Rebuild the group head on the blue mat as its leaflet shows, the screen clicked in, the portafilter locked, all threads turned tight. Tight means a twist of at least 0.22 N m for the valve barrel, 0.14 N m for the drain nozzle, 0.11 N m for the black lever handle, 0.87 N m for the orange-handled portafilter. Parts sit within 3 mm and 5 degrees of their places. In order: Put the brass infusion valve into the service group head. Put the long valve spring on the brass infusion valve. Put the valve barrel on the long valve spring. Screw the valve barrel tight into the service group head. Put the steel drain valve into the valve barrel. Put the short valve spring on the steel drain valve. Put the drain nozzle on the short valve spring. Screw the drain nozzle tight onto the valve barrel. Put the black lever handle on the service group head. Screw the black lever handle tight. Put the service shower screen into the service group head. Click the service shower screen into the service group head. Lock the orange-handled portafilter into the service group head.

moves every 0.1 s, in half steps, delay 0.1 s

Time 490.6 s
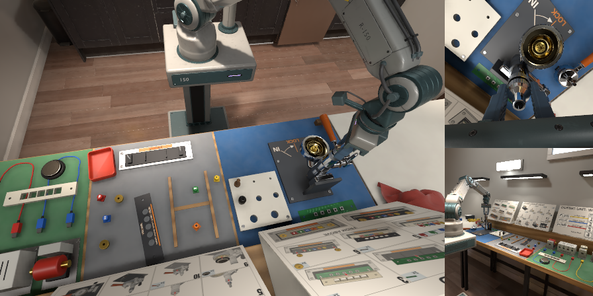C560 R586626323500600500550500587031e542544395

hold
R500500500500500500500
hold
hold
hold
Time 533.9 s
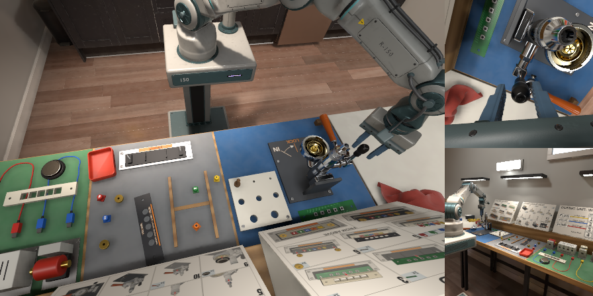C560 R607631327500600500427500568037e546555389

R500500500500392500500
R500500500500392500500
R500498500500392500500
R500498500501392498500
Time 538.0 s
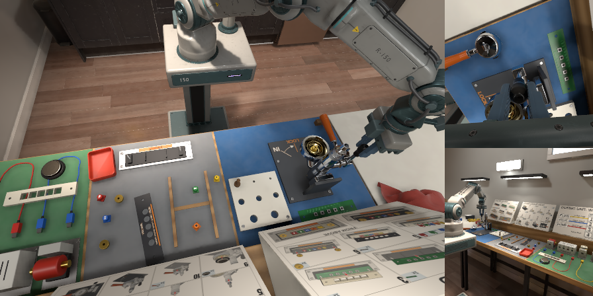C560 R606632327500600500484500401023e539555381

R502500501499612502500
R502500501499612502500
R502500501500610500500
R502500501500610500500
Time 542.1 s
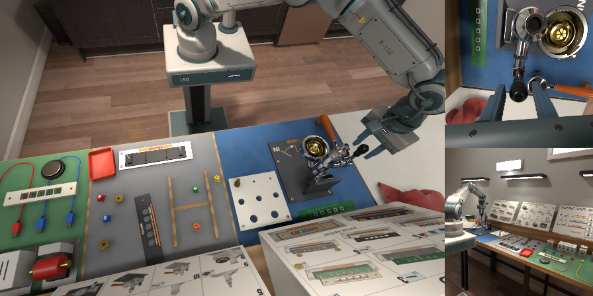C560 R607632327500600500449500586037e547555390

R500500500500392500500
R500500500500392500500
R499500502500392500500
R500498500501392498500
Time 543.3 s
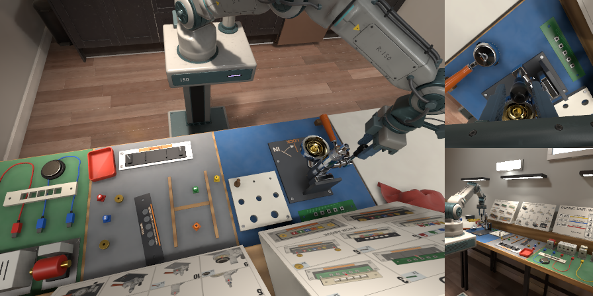C560 R607632327500600500477500403037e539555382

R500500500500392500500
R500500500500392500500
R497500500502392501500
R499500502502392501500
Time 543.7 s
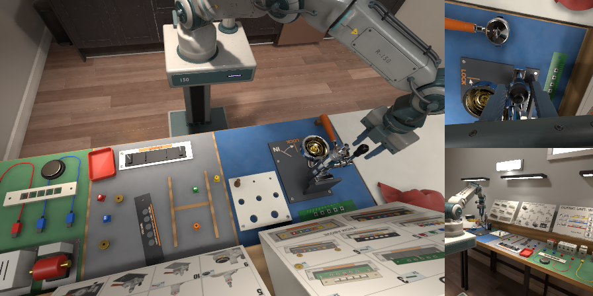C560 R607632327500600500553500415037e537556379

R500500500501392498500
R500500500501392498500
R498500499500392500500
R500500500500402500500
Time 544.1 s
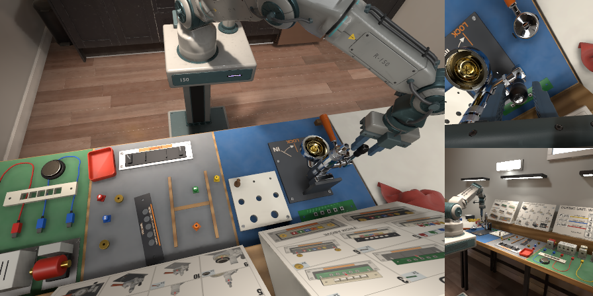C560 R606632327500600501598500478037e535557376

R500500500501428498500
R500500500501458498500
R500500500500482500500
R500500500
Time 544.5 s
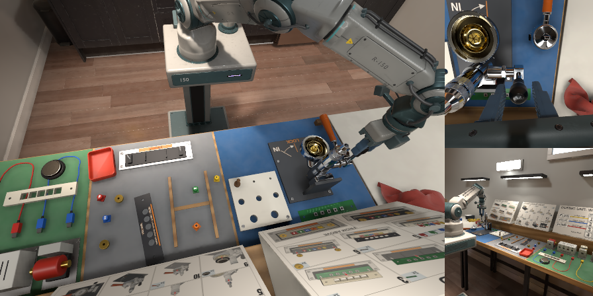C560 R606632327500600501595500531037e533559374

hold
R500500500500500500479
hold
hold
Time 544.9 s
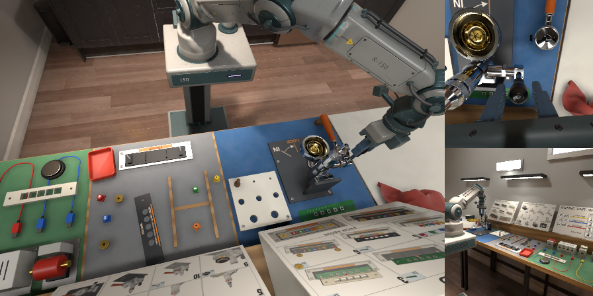C560 R606632327500600501594500534036e533559374

hold
R500500500500516500500
R500500500498556499492
R500500500498590499500
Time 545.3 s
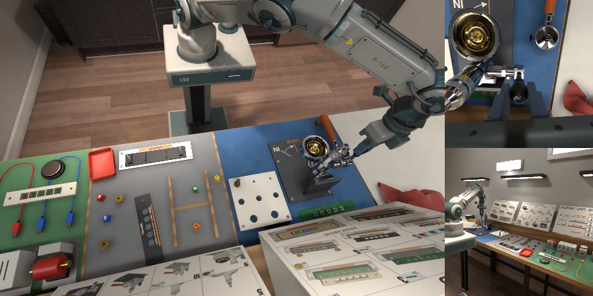C560 R606632327500600501595500530023e533559374

R500500500500604500500
R500500500500606500500
R500500500499608502500
R500500500499608502500
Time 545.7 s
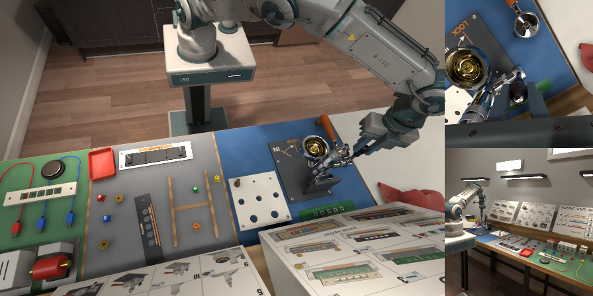C560 R606632327500600501592500461023e535557377

R500500500500606500500
R500500500499606502500
R500500500499606502500
R500500500500606500500
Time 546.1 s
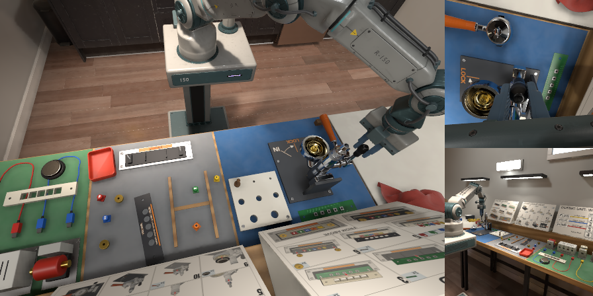C560 R606632327500600500538500407023e538556380

R500500500500606500500
R502500501499606502500
R502500501499606502500
R500500500500606500500
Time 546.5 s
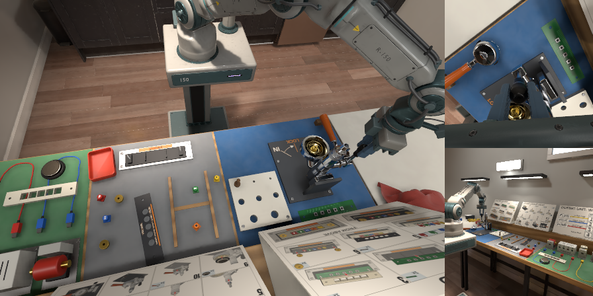C560 R606632327500600500462500408023e540555382

R500500500500608500500
R500498500499608502500
R500498500499606502500
R500498500500606500500
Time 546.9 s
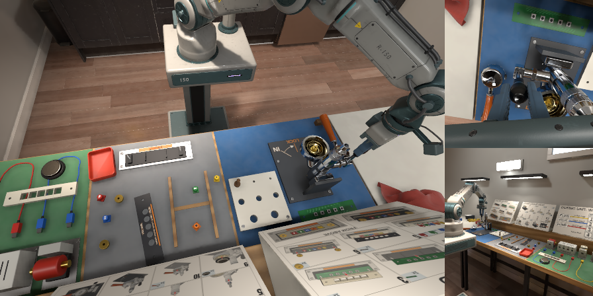C560 R606632327500600500408500461023e543554385

R502498501500606500500
R502498501502606501500
R502498501502606501500
R502498501499606502500
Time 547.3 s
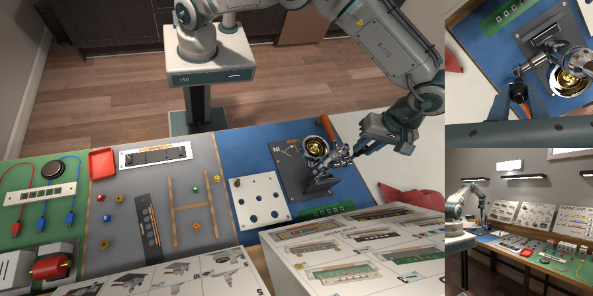C560 R606632327500600500407500537023e545555388

R500498500499608502500
R500498500502608501500
R500498500500606500500
R502498501500596500500
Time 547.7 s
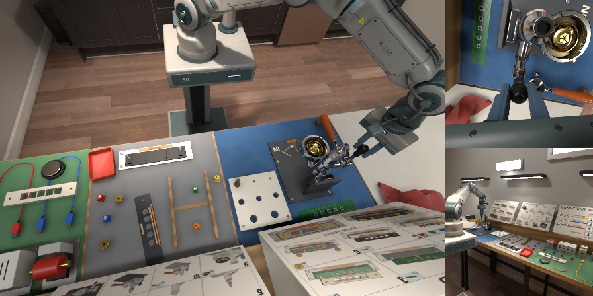C560 R606632327500600500460500592023e548555391

R502498501500576500500
R502498501500558500500
R502498501500550500500
R500498500500548500500
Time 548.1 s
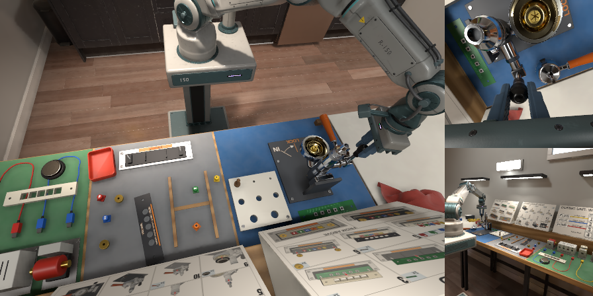C560 R606632327500600500516500599024e550556393

R499498502502550501500
R499498502502542501500
R499498502500524500500
hold
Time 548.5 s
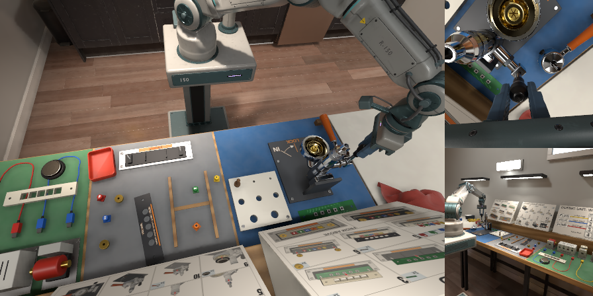C560 R607632327500600501547500588024e551557394

hold
hold
hold
R499498502500502500514
hold
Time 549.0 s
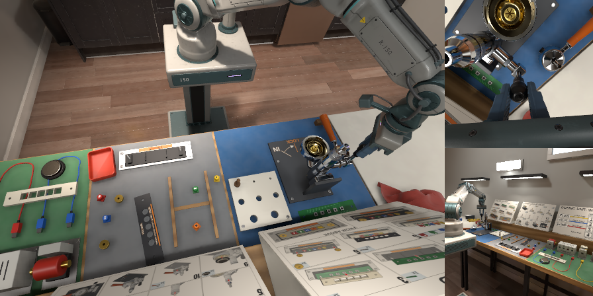C560 R607632327500600500550500587023e551556394

hold
hold
R498492499502498501500
R499470502502492501500
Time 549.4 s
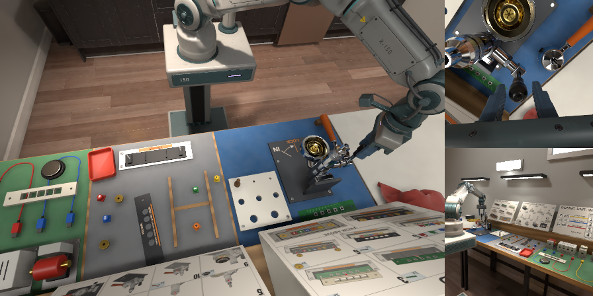C560 R607632327500600500551500586037e551556394

R500448500500486500500
R500428500498480499500
R490426500499476502500
R466434501499472502500
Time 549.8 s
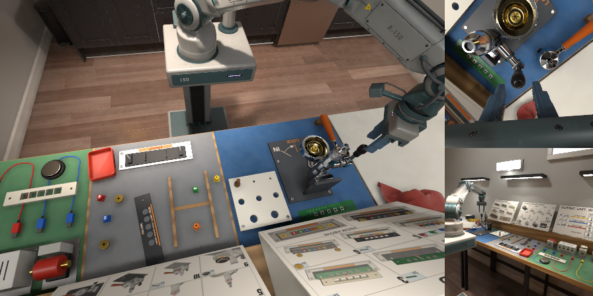C560 R607620327500600500540500591037e550554394

R440454500499470502503
R411480502499470502500
R397504503502470501504
R391512504502470501500
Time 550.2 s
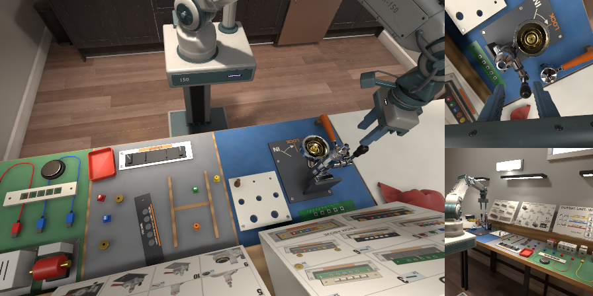C560 R592613327499600499520501598042e543542398

R391512504499472502503
R391512504499472502500
R391512504499470502500
R389512502500470503500
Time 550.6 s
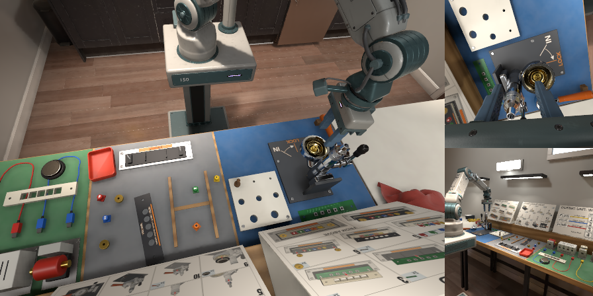C560 R569615328499600498498502600045e531529401

R389512502500472503504
R392514502499472502500
R392514502500470500503
R391512504499470502500
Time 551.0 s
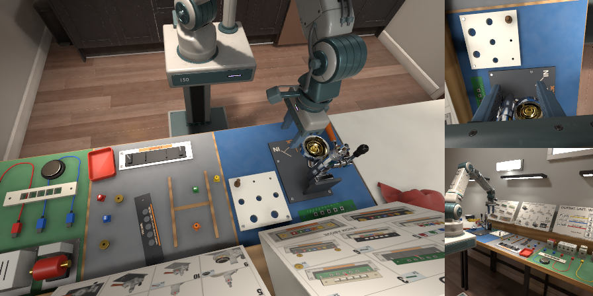C560 R546618328498600497477503597052e519521403

R389512502499472502500
R391512504499472502500
R392512502500470503504
R392512502500470503500
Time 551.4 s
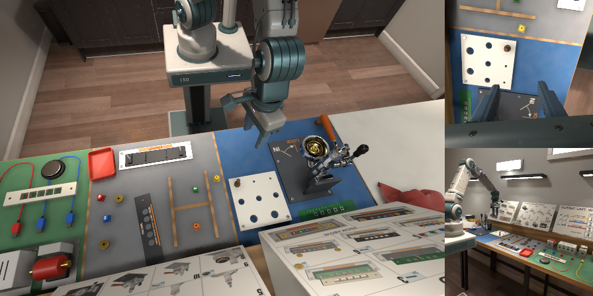C560 R523621329498600496457503590056e508517404

R392512502499472502503
R391512504499472502500
R391512504500470500500
R392512502500470500500
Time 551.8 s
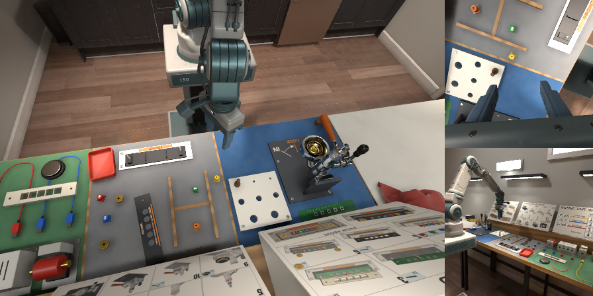C560 R500624329498600495438503579059e499514404

R392514502500470503504
R392514502500470503500
R392514505499472502503
R391512504499472502500
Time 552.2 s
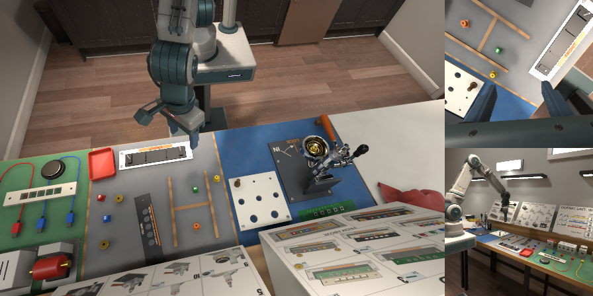C560 R477627330499600495422502563066e490514402

R391512504499470502500
R393512501499470502500
R392512502499470502504
R392512502499470502500
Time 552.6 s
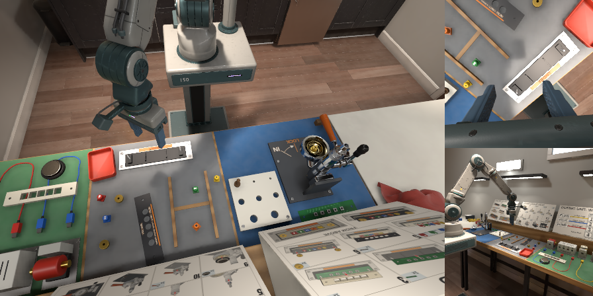C560 R454629330499600493411502545070e480515399

R391514504499472502503
R392514502499472502500
R392512502499470502500
R392512502499470502500
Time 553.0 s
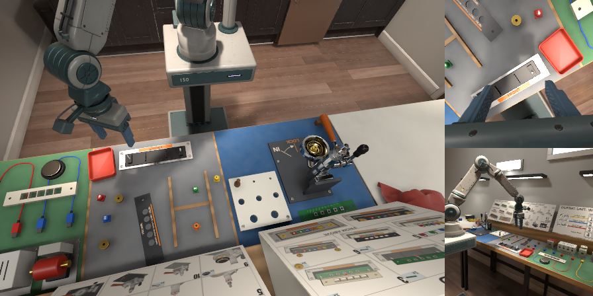C560 R431632330500600493403502525073e468519395

R391512504499470502504
R391512504499472502500
R394514503499472502503
R394518503499470502500
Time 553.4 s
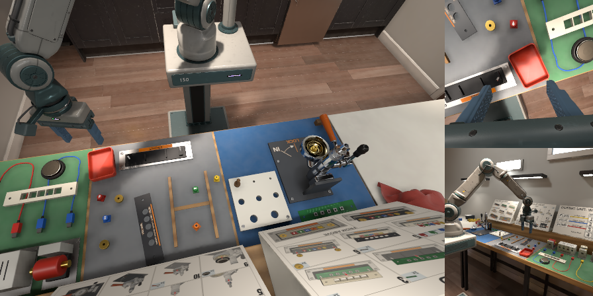C560 R408635331501600492400501504080e454525392

R397524503499470502500
R402534503499474502500
R416544501499480502500
R429552501
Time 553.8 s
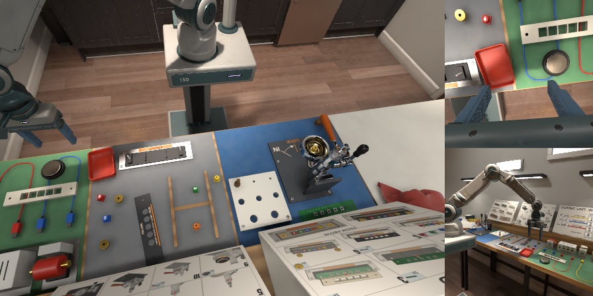C560 R387641331502600492401501483080e440534390

R442556501
R449562502499500502500
R455566502
R456570500
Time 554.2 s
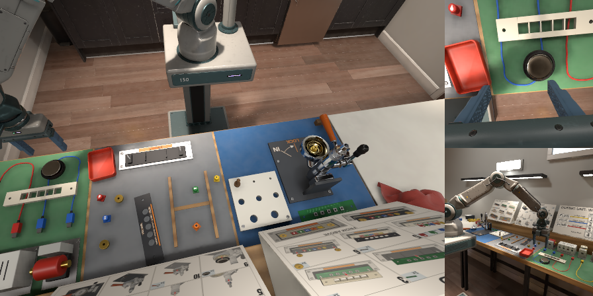C560 R375653332502600492402500481080e429545387

R460564501
R467552502
R479536501
hold
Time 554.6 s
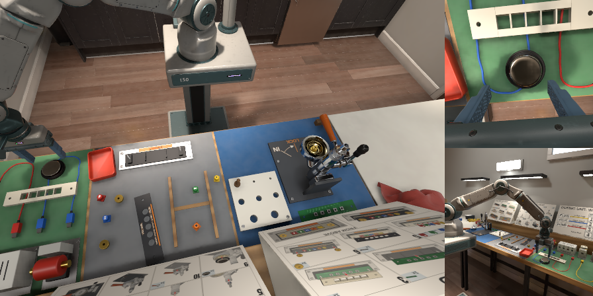C560 R367666332502600492402500481080e422556385

R497504500
hold
hold
R497516487500500500497
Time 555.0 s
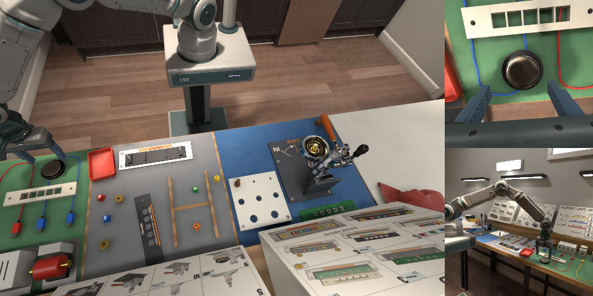C560 R366667332502600492402500481080e420558384

R495530478
R495538478
R497534487
R498522496
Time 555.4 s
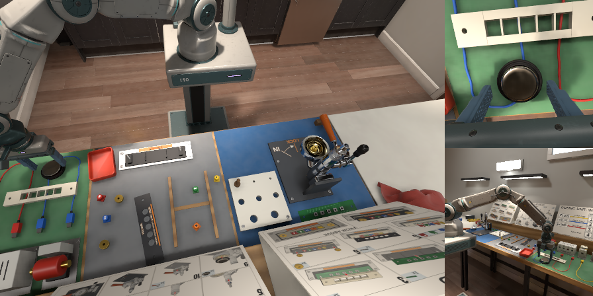C560 R365673328502600492402500481077e419564382

hold
hold
R502500501500500500471
hold
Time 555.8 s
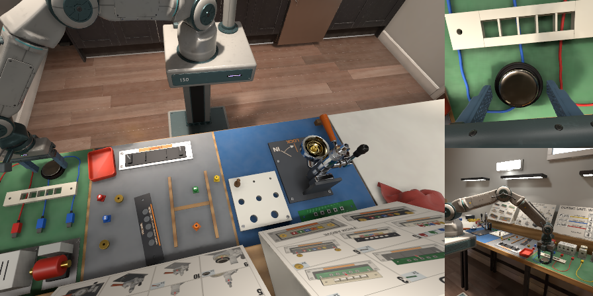C560 R365675328502600492402500481075e419567381

hold
hold
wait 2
R500484500
R500468500
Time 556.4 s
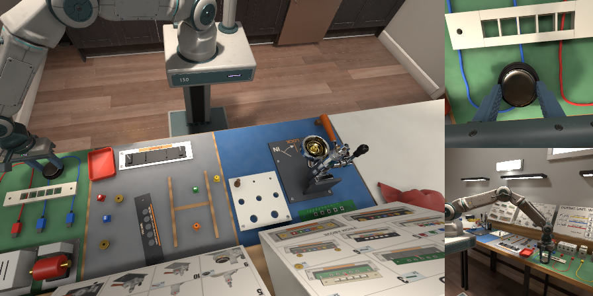C560 R365675328502600492402500481049e419566381

R500462500
R502468501
R500480500
hold
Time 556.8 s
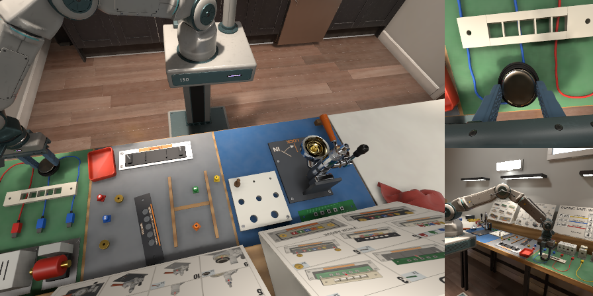C560 R365668328502600492402500481049e420562382

hold
hold
R502476501
R506452499
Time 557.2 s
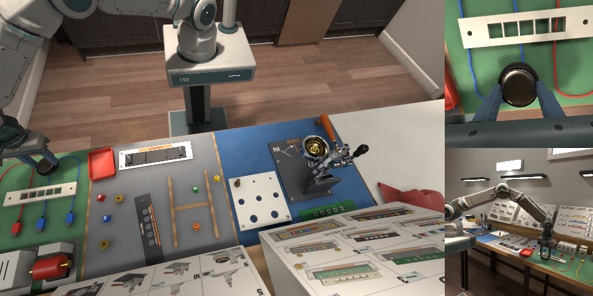C560 R365667328502600492402500481049e420562383

R524436502
R546434504
R570436506
R586440509
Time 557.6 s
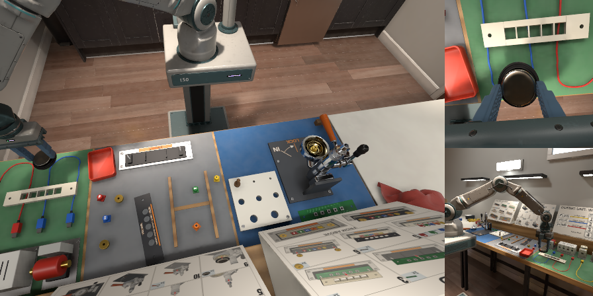C560 R372654329501600491402500481049e425552385

R593442509
R595444508
R595446508
R597448507
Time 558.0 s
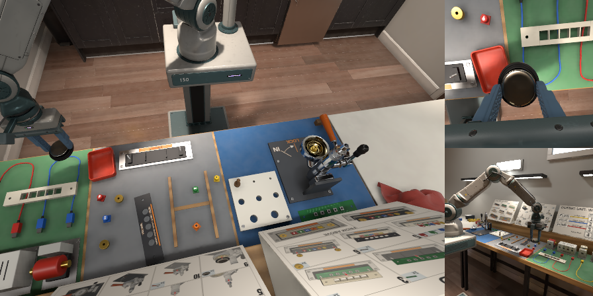C560 R391642330501600491402500481049e438536389

R599452509
R602460508
R602468508
R605474508
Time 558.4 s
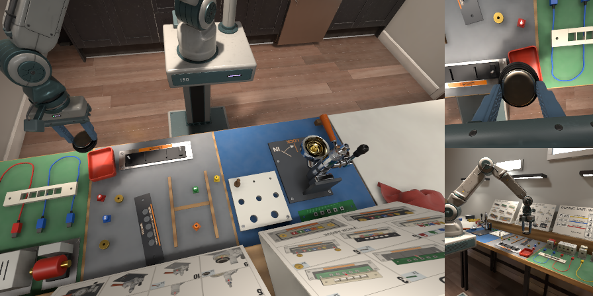C560 R412633332501600491402500481049e452524395

R607480508498500499500
R609488509
R609496509
R609502509498500499500
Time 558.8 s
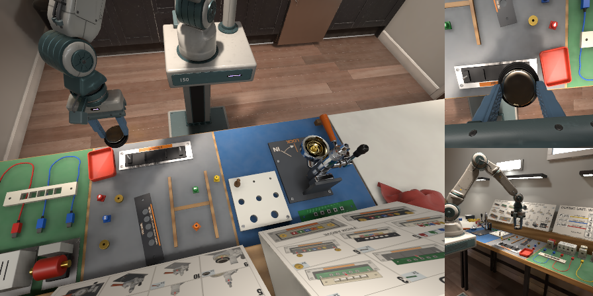C560 R435629334501600490402500481049e463516401

R609504509
R609502509498498499500
R609502509
R609504509498500499500
